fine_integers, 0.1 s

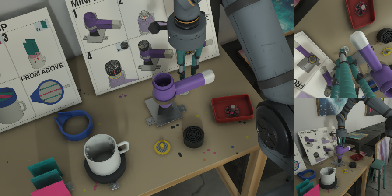R 624 52 79, 4 1 -100, -100 -8 -4, 28. Camera -66 371 938, 60 -16 -79, -38 -92 -9
62425,5250,7869,-22867,21079,-383,2783

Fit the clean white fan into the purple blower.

62154,6705,6769,-22259,22194,-56,2784
